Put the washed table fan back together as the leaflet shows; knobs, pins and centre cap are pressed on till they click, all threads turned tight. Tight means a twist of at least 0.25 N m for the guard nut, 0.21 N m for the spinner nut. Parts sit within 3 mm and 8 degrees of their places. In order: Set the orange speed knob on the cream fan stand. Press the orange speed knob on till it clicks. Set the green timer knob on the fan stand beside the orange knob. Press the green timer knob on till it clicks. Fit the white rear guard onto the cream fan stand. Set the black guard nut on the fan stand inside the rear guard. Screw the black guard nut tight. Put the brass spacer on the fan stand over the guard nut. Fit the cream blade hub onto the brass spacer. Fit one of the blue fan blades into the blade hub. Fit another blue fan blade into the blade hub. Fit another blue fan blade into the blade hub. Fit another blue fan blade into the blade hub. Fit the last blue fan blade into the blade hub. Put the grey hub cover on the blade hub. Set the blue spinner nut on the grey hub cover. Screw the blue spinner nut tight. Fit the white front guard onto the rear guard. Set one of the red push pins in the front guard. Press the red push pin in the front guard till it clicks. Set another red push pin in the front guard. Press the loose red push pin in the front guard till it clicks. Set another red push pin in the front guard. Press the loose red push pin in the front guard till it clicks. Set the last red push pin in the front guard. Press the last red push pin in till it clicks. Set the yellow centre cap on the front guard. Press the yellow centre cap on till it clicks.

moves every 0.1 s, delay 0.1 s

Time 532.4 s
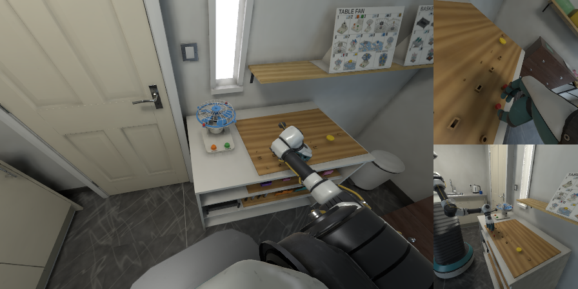C548 R606664372500600500598500521024t515528624i524567625m506566625r490540566l478540560e593611286 E474547

R499514499
R499512499
hold
R499502500
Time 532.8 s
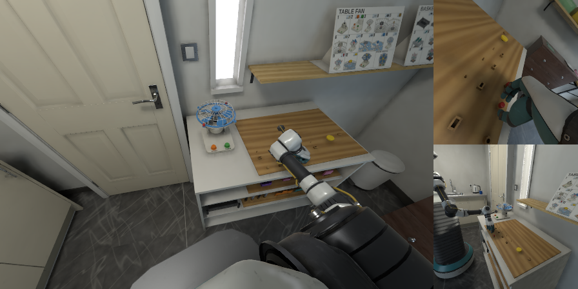C548 R606669372500600500598500521024t515528624i524567625m506566625r490540566l478540560e590614286 E474547

hold
Rt500505500i500496500m500496500
hold
Ri500496500m500496500
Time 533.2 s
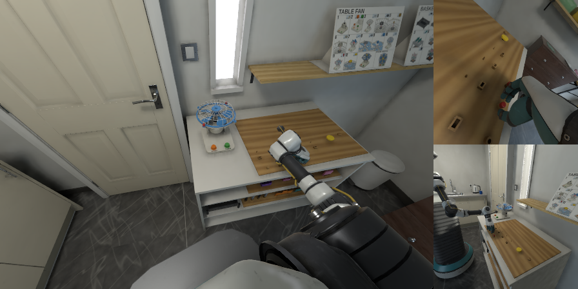C548 R606669372500600500598500521018t515531624i524564625m506564625r490540566l478540560e589614286 E474547

Rt500504500i500496500m500496500
Rt500504500i500496500m500496500
Rt500504500i500495500m500496500
Rt500504500i500495500m500496500
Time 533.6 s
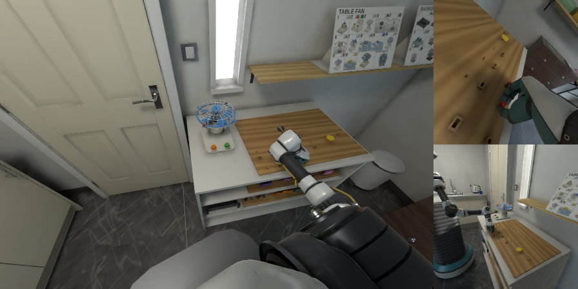C548 R606669372500600500598500521010t515535624i524560625m506559625r490540566l478540560e589614286 E474547

R500498499t500499500i500495500m500496500
Ri500501500m500498500
Rt501506498i499499499m500499499l501500499
Rt501512497i499497499m500499499r500500497l501500498
